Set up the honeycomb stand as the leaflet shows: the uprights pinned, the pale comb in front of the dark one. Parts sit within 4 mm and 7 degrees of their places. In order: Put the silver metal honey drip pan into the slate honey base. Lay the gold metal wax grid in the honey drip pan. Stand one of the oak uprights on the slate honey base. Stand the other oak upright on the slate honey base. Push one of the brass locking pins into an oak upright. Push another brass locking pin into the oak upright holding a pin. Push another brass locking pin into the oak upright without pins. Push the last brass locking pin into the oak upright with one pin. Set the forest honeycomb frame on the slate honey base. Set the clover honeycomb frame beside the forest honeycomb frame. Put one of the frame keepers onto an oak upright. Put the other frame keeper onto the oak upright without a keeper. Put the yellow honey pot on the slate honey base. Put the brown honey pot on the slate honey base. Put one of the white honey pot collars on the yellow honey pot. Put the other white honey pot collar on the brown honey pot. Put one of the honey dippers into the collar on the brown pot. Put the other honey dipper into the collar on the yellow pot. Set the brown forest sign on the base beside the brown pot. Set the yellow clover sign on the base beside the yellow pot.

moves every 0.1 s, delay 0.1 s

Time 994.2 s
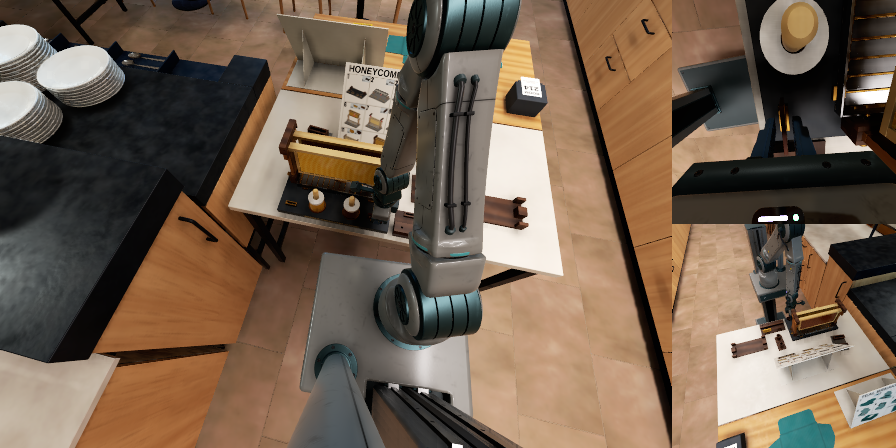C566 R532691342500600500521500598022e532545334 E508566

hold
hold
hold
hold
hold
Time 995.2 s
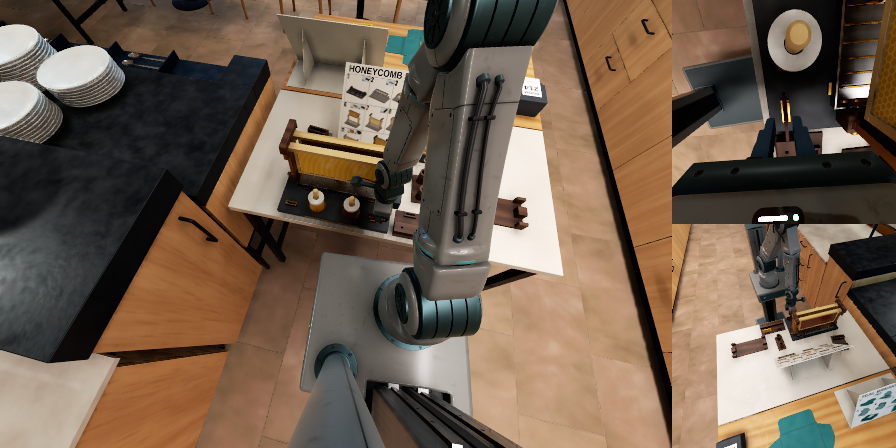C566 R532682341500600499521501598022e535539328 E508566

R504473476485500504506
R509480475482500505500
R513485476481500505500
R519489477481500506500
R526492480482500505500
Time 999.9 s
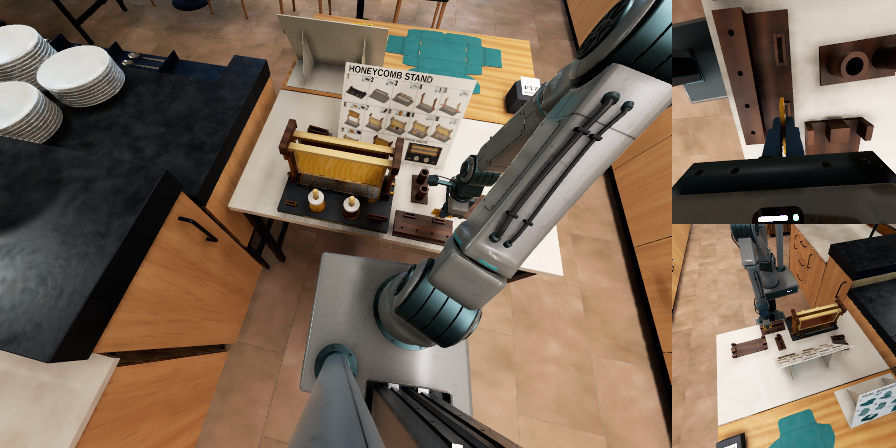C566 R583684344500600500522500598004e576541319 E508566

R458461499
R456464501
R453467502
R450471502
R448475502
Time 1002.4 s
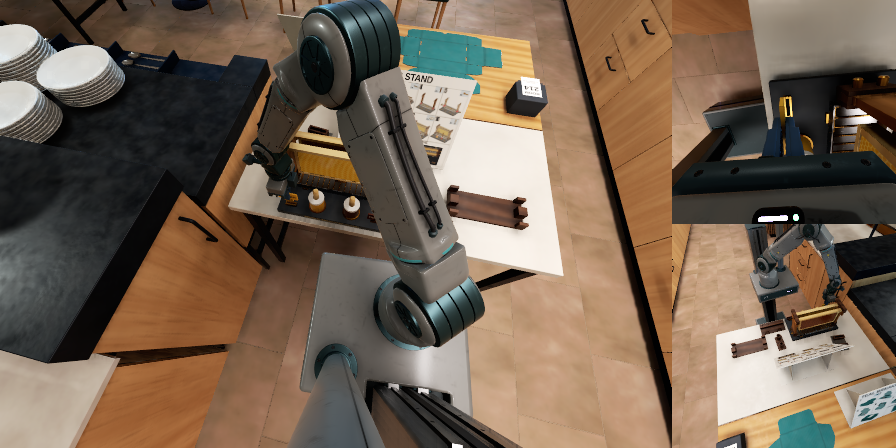C566 R459681358500600500522500598004e501551329 E508566

R501507500
R501502500
hold
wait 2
R500501501
R501503501
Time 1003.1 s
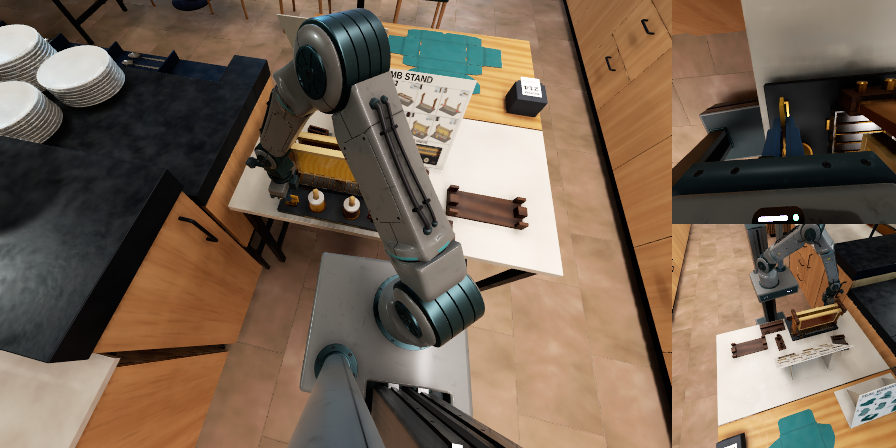C566 R459685358500600500521500598004e499554330 E508566

R501505501
R501506501
R500506501
R500506500
R500506500
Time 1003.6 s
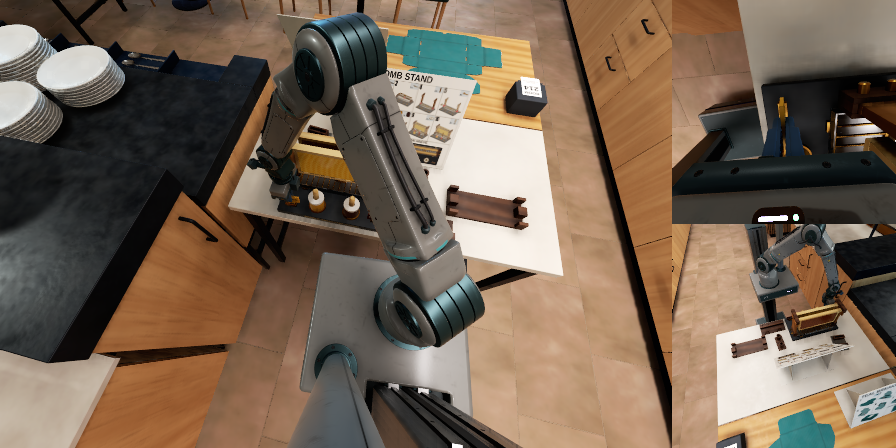C566 R459688359500600500521500598004e498555332 E508566

R500499500
hold
hold
R501500500
hold
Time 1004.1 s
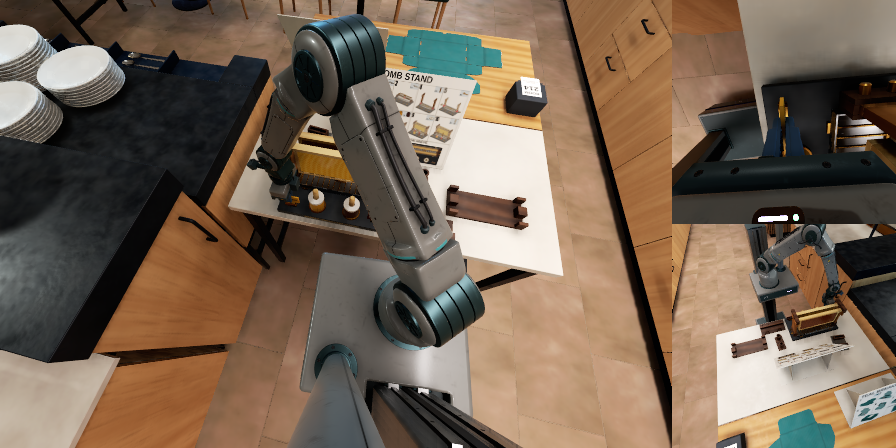C566 R459688359500600500521500598004e498556332 E508566

hold
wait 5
R499500499
hold
R500501499
hold
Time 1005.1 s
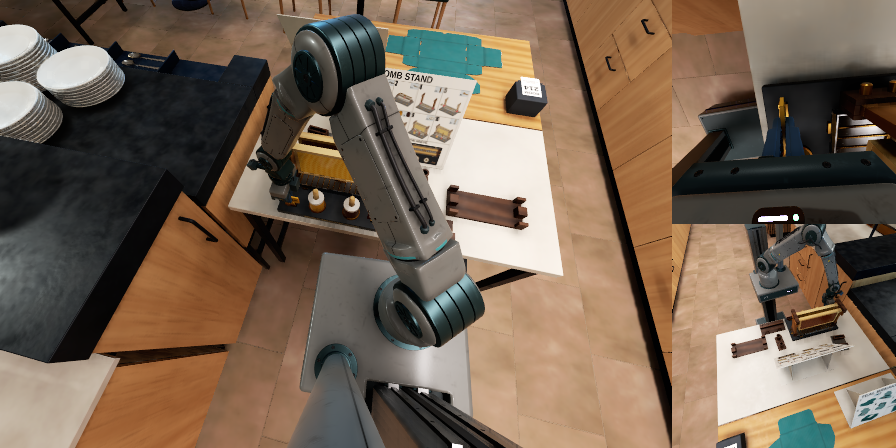C566 R459688359500600500521500598004e498556331 E508566

R500502500
R500502500
R500503500
R500504500
R500505500
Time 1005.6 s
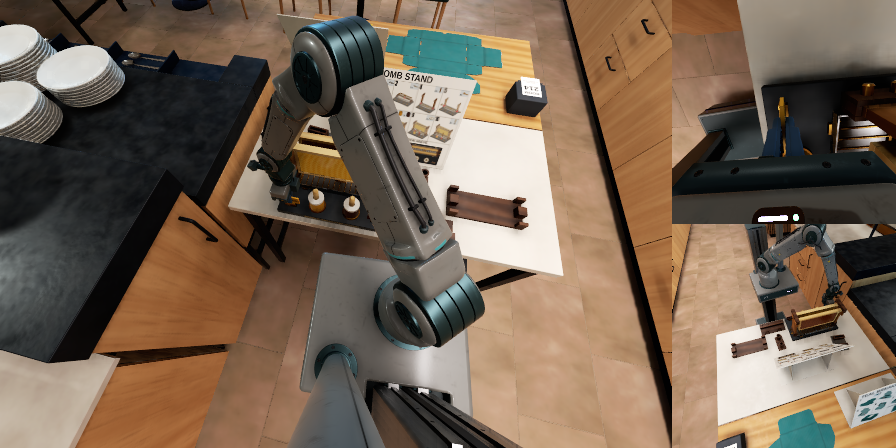C566 R459689359500600500521500598004e498556332 E508566

R500506500
hold
hold
R500500500
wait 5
R500500500500500500518
hold
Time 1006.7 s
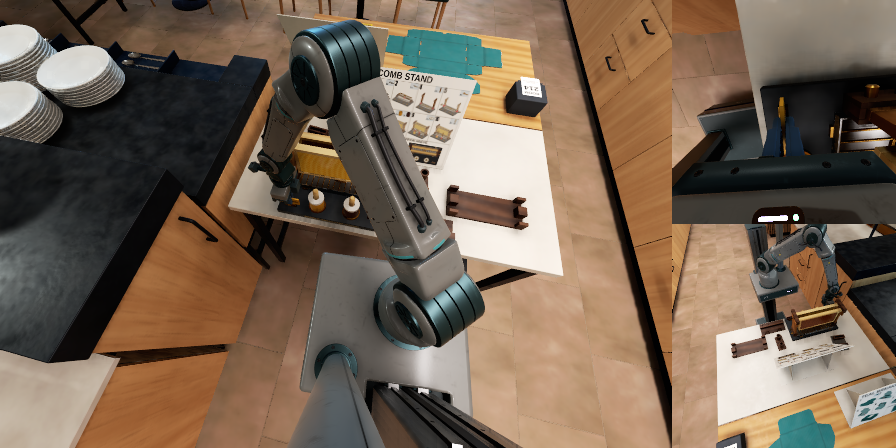C566 R459691359500600500521500598004e497558332 E508566

hold
hold
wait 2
R501491500
R501482499
R501472497
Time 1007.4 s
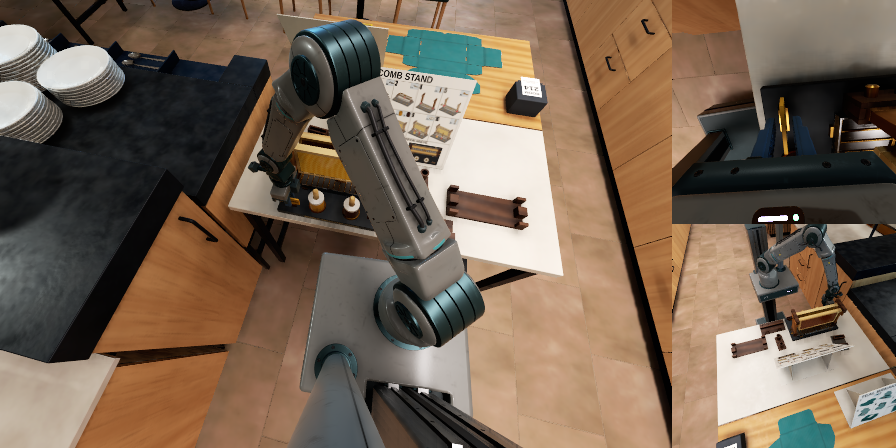C566 R459690359500600500521500598022e497557332 E508566

R502466494
R507459489
R512455485
R516453487500501500500
R518453492500502500500
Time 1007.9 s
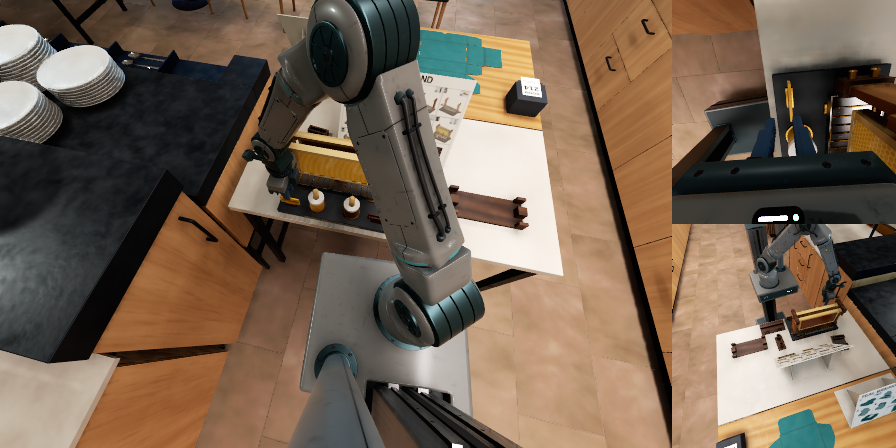C566 R461671354500600501521499598022e506543323 E508566

R519454498500504500500
R518456502499505500500
R516463504499504500500
R512471504
R508480503
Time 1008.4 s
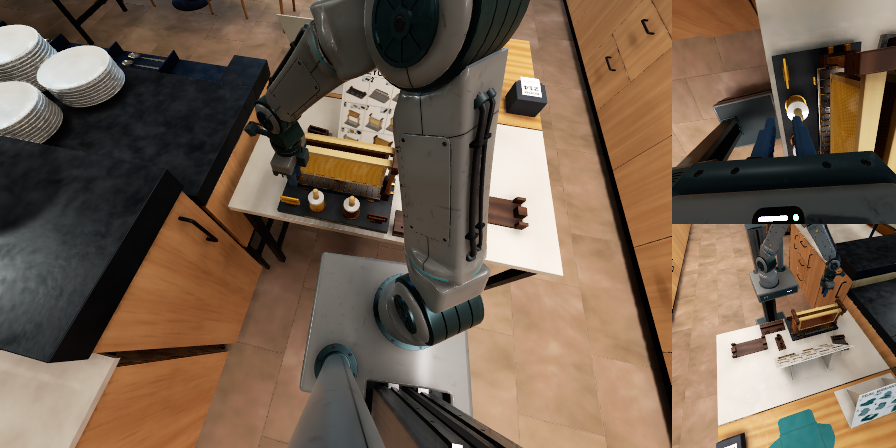C566 R470650353500600501527500596022e519530311 E508566

R505487502
hold
hold
R500500500
hold
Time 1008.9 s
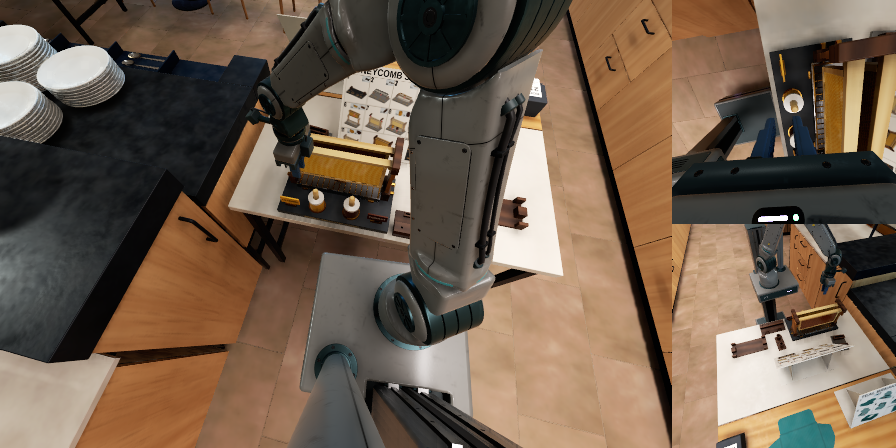C566 R473642354500600500528500596022e522527307 E508566

hold
hold
hold
hold
hold
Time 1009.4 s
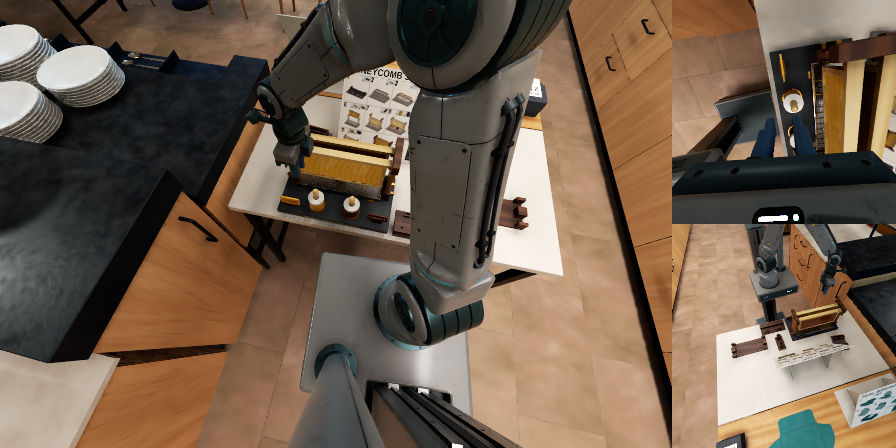C566 R473642354500600500528500596022e522527307 E508566

hold
hold
hold
hold
hold
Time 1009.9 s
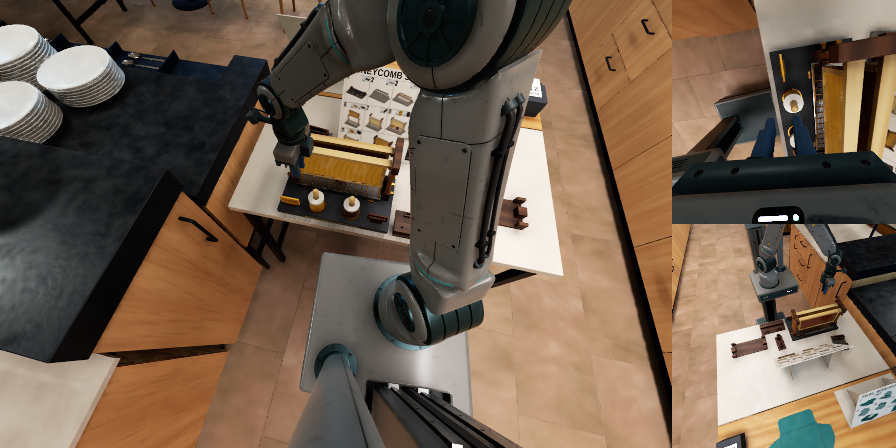C566 R473642354500600500528500596022e522527307 E508566

done
